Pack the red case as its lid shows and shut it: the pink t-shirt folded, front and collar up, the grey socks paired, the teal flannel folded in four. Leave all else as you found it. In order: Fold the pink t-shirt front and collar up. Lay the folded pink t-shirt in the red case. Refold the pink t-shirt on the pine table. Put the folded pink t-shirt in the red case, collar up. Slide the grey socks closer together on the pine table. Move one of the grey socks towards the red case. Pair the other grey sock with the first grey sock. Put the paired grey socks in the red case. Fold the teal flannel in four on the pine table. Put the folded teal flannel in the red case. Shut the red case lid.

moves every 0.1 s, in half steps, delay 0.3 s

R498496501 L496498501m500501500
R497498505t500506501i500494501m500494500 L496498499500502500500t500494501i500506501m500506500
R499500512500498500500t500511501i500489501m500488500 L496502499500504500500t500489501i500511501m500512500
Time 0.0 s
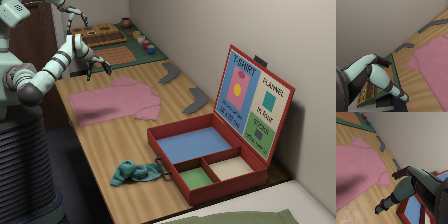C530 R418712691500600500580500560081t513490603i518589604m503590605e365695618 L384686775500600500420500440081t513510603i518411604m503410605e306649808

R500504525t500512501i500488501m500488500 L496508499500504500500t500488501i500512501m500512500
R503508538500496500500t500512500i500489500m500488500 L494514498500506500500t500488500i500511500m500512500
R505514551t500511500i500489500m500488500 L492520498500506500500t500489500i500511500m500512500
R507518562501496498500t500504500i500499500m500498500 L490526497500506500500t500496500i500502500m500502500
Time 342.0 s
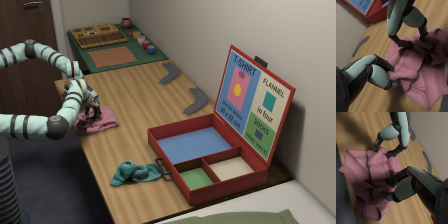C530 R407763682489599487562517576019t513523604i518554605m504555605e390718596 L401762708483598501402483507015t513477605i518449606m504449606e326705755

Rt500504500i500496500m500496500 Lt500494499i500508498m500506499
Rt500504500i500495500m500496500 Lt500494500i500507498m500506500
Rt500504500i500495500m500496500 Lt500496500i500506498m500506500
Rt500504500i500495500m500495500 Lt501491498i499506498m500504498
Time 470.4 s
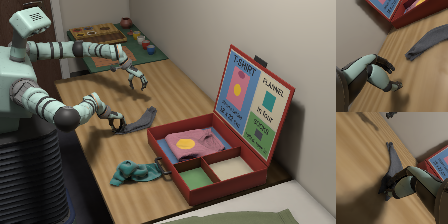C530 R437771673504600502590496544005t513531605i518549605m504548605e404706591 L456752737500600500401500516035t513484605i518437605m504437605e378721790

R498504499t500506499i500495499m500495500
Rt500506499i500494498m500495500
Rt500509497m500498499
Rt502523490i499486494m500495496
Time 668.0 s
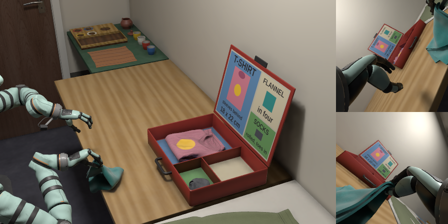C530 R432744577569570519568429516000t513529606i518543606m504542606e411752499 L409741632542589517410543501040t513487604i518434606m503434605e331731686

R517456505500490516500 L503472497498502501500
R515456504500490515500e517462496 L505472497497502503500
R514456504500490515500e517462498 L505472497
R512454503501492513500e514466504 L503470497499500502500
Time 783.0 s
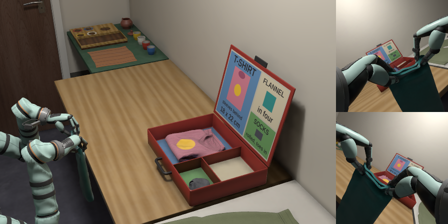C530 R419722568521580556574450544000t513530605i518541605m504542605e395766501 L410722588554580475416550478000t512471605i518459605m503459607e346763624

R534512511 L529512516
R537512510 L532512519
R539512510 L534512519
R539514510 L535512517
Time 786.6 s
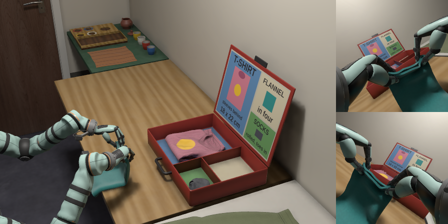C530 R455745583522580556574449543000t512530605i518541605m503542605e396766496 L446744603555580475417551478000t512471605i518459605m503459607e344764625

R475508485502502492500 L470506490504500493500
R473512485502502492500 L468510490504500493500
R471516484503500490500 L467514491502500492500
R473518485503500490500 L469516492503500490500
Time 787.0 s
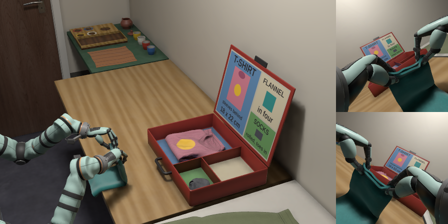C530 R449746580525578558572445542000t512530605i518541605m503542605e392770493 L441745601559578477419555480000t512471605i518459605m503459607e339769624

R475518485502500492500 L471516492504500491500
R477518486504500493500 L473514493504500493500i497525485
R481516487504502493500 L475514493504500493500
R482514489502502492500 L479512494504500493500
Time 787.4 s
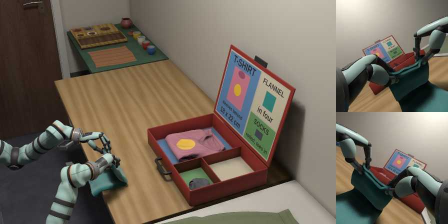C530 R443749578530574559568439541000t512530605i518541605m503542605e386776489 L434749598564574479423561481000t512471605i518459605m503459607e331775623

R486510490 L484508498502500494500
R494506492501500496500 L488504499501500496500
R499504496501500496500
L498498501501498498500
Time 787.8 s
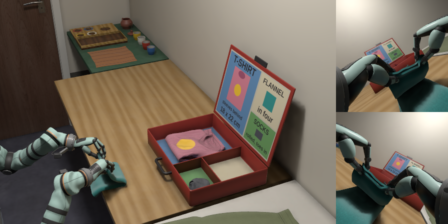C530 R438753576534571561565435539000t512530605i518541605m503542605e380779486 L430752596567572481426565483000t513471605i518459605m503459607e326778621

L497498503
hold
R501496496 L497496503
R503490497496502499500 L501490504500500500500
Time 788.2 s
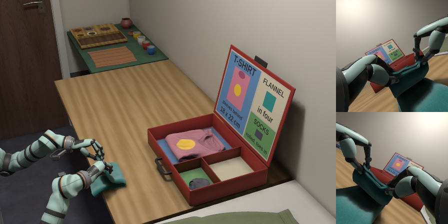C530 R438754576535571562564434539000t512530605i518541605m503542605e380780485 L429753596568571481427566482000t513471605i518459605m503459607e325779620

R507484498494504498500 L504482507499502502500
R513474499494506500500 L510472509499502504500
R518464503493506502500 L514462510498500506500
R520456503491506504500 L515454512498498506500
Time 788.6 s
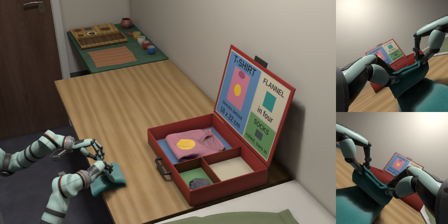C530 R438752576535572560564435540000t512530605i518541605m503542605e381779487 L430752596568571481427566483000t513471605i518459605m503459607e326778621

R517450505491506504500 L515450512498498508500
R515450504491506502500 L513448512498500508500
R514450502491506502500 L512448511498500506500
R513452499495504505500 L510450509497498505500
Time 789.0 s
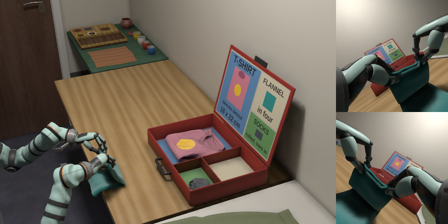C530 R442745577535576555567439541000t512530605i518541605m503542606e387774494 L433744597564574479423562482000t513471605i518459605m503459607e335772623

R511452499497502505500 L506450508498498506500
R509452498497502503500 L504450507499500504500
R509450498497502503500e528464520 L502448507499500504500
R509448498497502505500e536456511 L502448507498500506500
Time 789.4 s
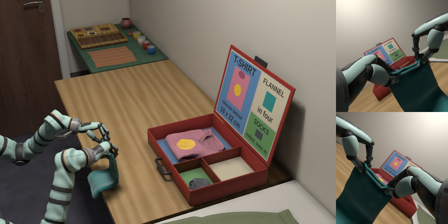C530 R444735579534579551570443542000t512530605i518541605m503542605e393767502 L436734599560576478420557481000t513471605i518459605m503459607e343765624

R507448498497502505500e534456513 L503448505498498506500
R507450498497502503500 L503448505497498503500
R509450498497500503500 L502448507497500503500
R509452498497500505500 L504450507498500506500
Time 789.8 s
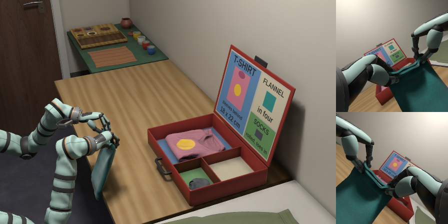C530 R446724579531581549572446543000t513531605i518541605m503542606e400758506 L437724599557579477418554480000t513471605i518459605m503459607e350757625

R509456498 L504452507498500506500
R509456498499502504500 L504454507
R510458501 L506456508498498501500
R514456502499502502500 L510456509497498503500
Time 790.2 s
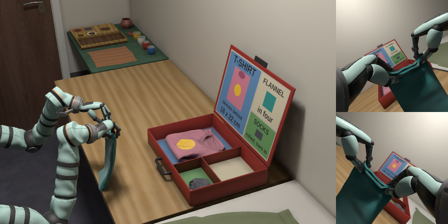C530 R447714580528583548574450544000t513531605i518541605m503542605e404750511 L439714600554580475416550479000t513471605i518459605m503459607e356749625

R516456500498502501500 L513454507
R516456500498500501500 L512454509499500502500
R516458502499500504500 L512456509499500502500
R516458502 L514456510499498502500
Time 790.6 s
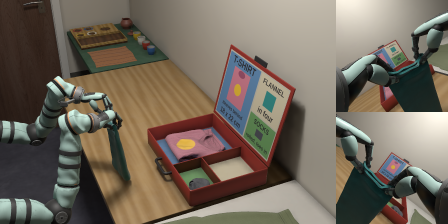C530 R449705581526584547576452544000t513531605i518541605m503542605e407741515 L441705601552581474415548478000t513471605i518459605m503459607e361740625

R516460500499502502500 L514458508499498502500
R516464500498502501500 L513462507499500502500
R516468500 L511466507499500502500
R514472502499502502500 L509470506498500501500
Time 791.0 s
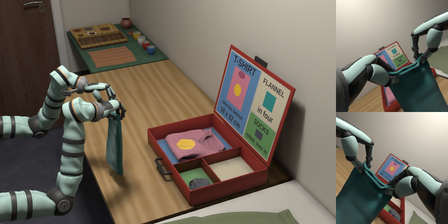C530 R453696582524585547577454545000t513531605i518541605m503542605e409732517 L445696602551582474414546478000t513471605i518459605m503459607e365731625

R510476501 L507474506
R507482498499500502500 L505480505499500502500
R505488497 L503488505
L499492504
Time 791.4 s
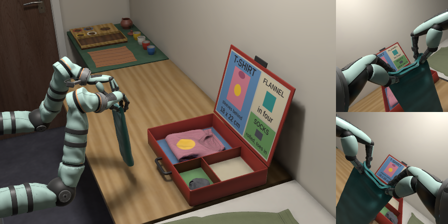C530 R456690583523586546578455545000t513531605i518541605m503542605e410725519 L448690603549583473413545478000t513471605i518459605m503459607e367725624

hold
hold
hold
hold
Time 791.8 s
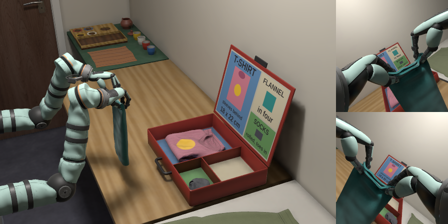C530 R457688583522586546578456545000t513531605i518541605m503542605e410723519 L448689603549583473413544478000t513471605i518459605m503459607e367723624

hold
hold
hold
hold
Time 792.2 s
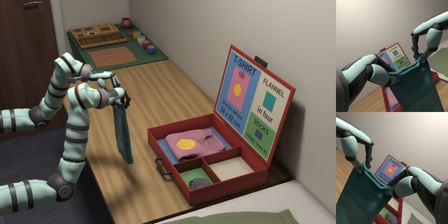C530 R457688583522586546578456545000t513531605i518541605m503542605e410723519 L448688603549583473413544478000t513471605i518459605m503459607e367723624

hold
hold
hold
hold
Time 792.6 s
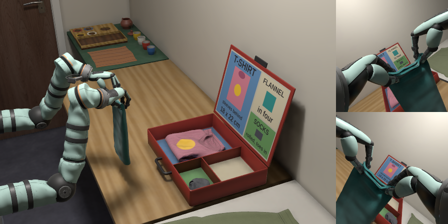C530 R457688583522586546578456545000t513531605i518541605m503542605e410723519 L448688603549583473413544478000t513471605i518459605m503459607e367723624

hold
hold
hold
hold
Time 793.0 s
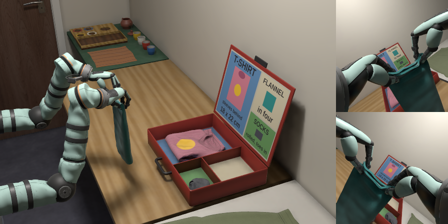C530 R457688583522586546578456545000t513531605i518541605m503542605e410723519 L448688603549583473413544478000t513471605i518459605m503459607e367723624

hold
Le495494511
Le484480539
L497496503e472464561
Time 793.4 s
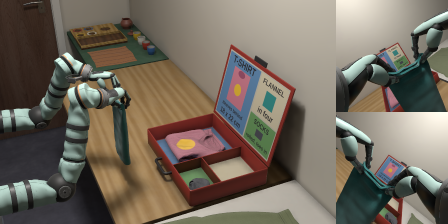C530 R457688583522586546578456545000t513531605i518541605m503542605e410723519 L448688603549583473413544478000t513471605i518459605m503459607e367723624

Le467454564
R501498498 Le464446559
Le464442551
Le464440542
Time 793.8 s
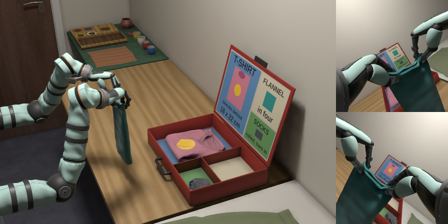C530 R457688583522586546578456545000t513531605i518541605m503542605e410723519 L448689603549583474413544478000t513471605i518459605m503459607e362716635

Le469446531
hold
hold
hold
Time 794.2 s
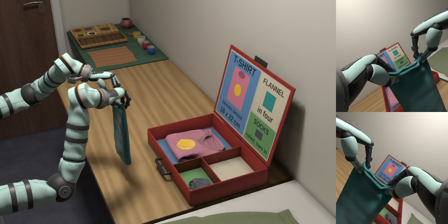C530 R457688583522586546578456545000t513531605i518541605m503542605e410723519 L448689603549583474413544478000t513471605i518459605m503459607e354703644

hold
hold
hold
hold
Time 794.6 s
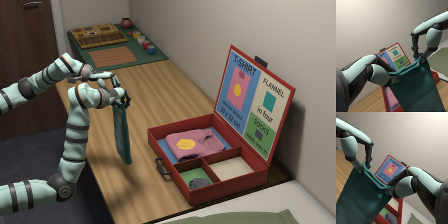C530 R457688583522586546578456545000t513531605i518541605m503542605e410723519 L448689603549583473413544478000t513471605i518459605m503459607e354702644

R501498496e517488465
Re532472434
Re534460424
Re529454427
Re522448431
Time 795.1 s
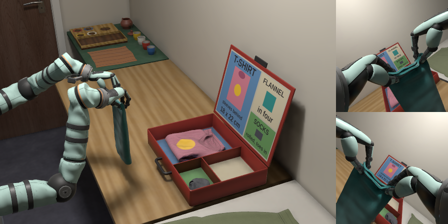C530 R457688584523586545578456545000t513531605i518541605m503542605e414720512 L448688604549583473413544478000t513471605i518459605m503459607e354702644

R501498496e515442436
Re507436442
Re502450459
R502496494 L498496501
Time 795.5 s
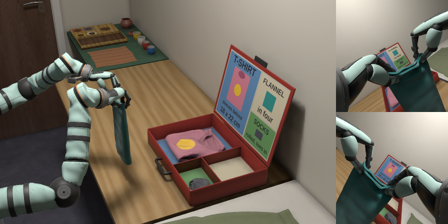C530 R457688583523586545578456545000t512531605i518541605m503542605e419709497 L448689603548583473413544478000t513471605i518459605m503459607e354702645

hold
hold
hold
hold
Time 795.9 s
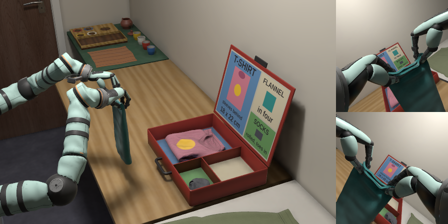C530 R457688583523586546578456545000t513531605i518541605m503542605e419702491 L448689603549583473413544478000t513471605i518459605m503459607e354702644

hold
hold
hold
B502499500
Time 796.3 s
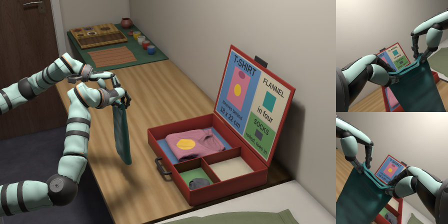C530 R457688583522586546578456545000t513531605i518541605m503542605e419702491 L448689603549583473413544478000t513471605i518459605m503459607e354702644

B509495500
B518489500
B527483500
B536478500
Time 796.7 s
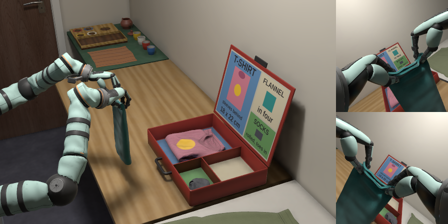C530 R457687583522586546578456545000t513531605i518541605m503542605e421702491 L449688603549583473413544478000t513471605i518459605m503459607e356702644

B543475500
R503500495 B549471499
B553469499
B555468500
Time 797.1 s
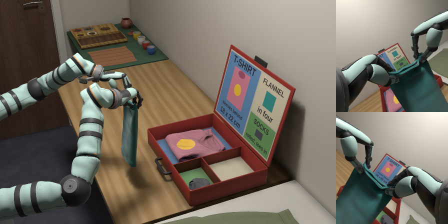C530 R473688581522586546578456545000t513531605i518541605m503542605e438702489 L465689601549583473413544478000t513471605i518459605m503459607e373702641

B555467500
B554467499
B550470499
B546473500
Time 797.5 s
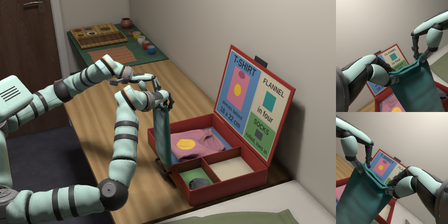C530 R500688577522586546578456545000t512531605i518541605m503542605e466702484 L492689597548583473413544478000t513471605i518459605m503459607e401702638

B540476500
B532481500
B523487500
B514492500
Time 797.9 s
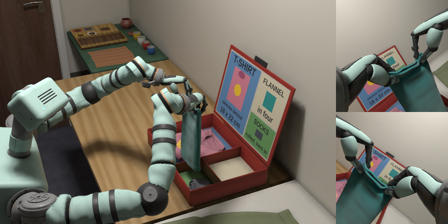C530 R526688572522586546578456545000t513531605i518541605m503542605e490702480 L517689593548583473413544478000t513471605i518459605m503459607e425702634

hold
hold
hold
hold
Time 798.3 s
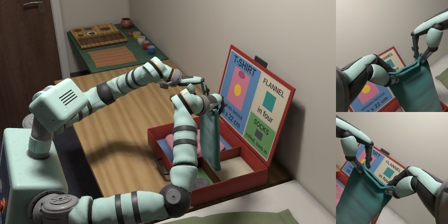C530 R536688571522586546578456545000t513531605i518541605m503542605e498702479 L528689591548583473413544478000t513471605i518459605m503459607e432702633

hold
hold
hold
hold
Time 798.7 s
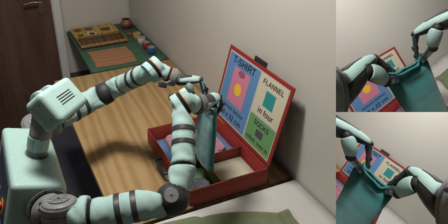C530 R535688571522586546578456545000t513531605i518541605m503542605e497702479 L527688591549583473413544478000t513471605i518459605m503459607e432702633

R496496499 L496496499
hold
hold
hold
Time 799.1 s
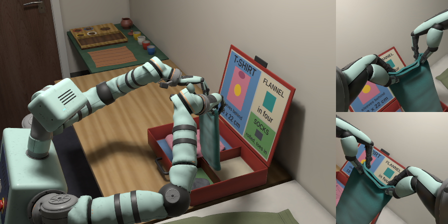C530 R535688571522586546578456545000t513531605i518541605m503542605e497702479 L527689591548583473413544478000t513471605i518459605m503459607e432702633

hold
hold
hold
hold
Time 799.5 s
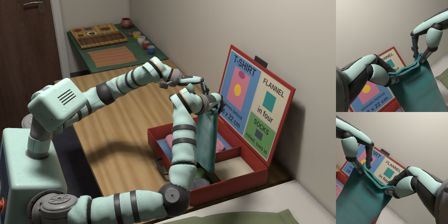C530 R535688571522586545578456545000t512531605i518541605m503542605e497702480 L527689591548583473413544478000t512471605i518459605m503459607e432702633

hold
hold
hold
hold
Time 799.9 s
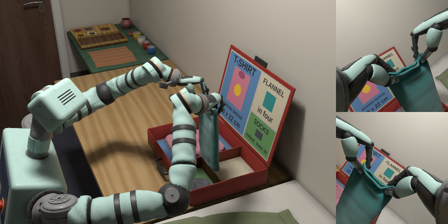C530 R535688571522586545578456545000t512531605i518541605m503542605e497702480 L527689591548583473413544478000t512471605i518459605m503459607e432702633

hold
hold
hold
hold
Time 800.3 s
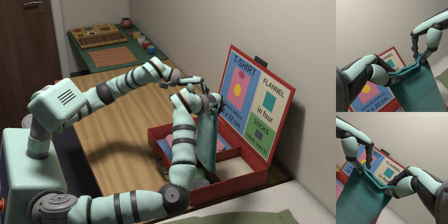C530 R535688571522586545578456545000t512531605i518541605m503542605e497702480 L527689591548583473413544478000t512471605i518459605m503459607e432702633

hold
hold
hold
hold
